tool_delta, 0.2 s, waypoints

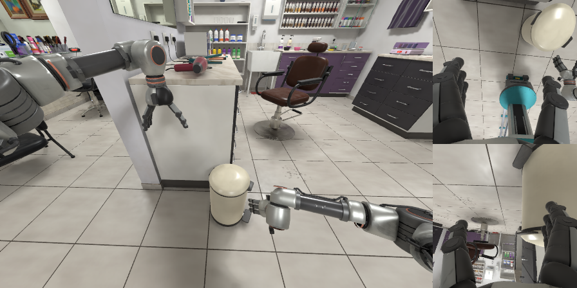R 248 681 420, 13 74 66, -99 14 3, 126, tips 0 -75 145, 23 74 147, 0 74 147, -23 74 147. L -198 269 507, 0 100 0, 100 0 -1, 126, tips 0 76 145, 23 -74 147, 0 -74 147, -23 -74 147. Camera 1039, 0 58 81, 100 0 0

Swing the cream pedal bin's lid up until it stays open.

R496498535497503497500t500500500i500500500m500500500r500500500 L500500500
